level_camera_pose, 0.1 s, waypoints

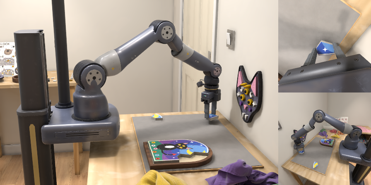R 345 558 1645, 0 100 0, 66 0 76, 55. Base. Camera 611, 0 26 97, 100 1 0
R586640661500600500566500576055 B500500500

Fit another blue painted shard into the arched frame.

R581633652500600500565500576050
